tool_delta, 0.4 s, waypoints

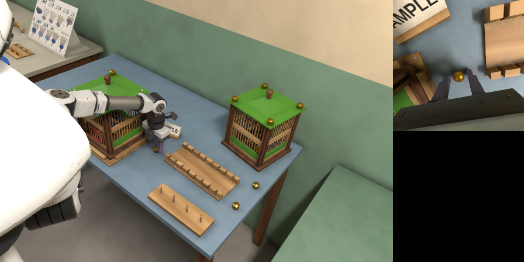R -108 872 957, 0 100 0, 77 0 -64, 39. Base. Camera 889, 4 63 78, 100 -7 0

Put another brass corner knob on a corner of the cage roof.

R500501505500500500461
